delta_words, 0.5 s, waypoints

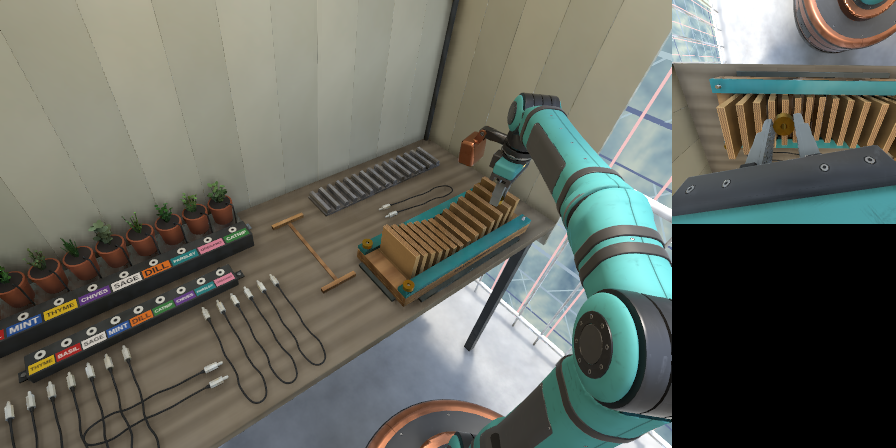R 418 625 736, -1 100 0, -67 -1 -75, 27. Base. Camera 805, 2 70 71, 100 -3 0

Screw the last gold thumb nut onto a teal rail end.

R right 114 down 9 away 60 ccw 11 close 27 B500500500
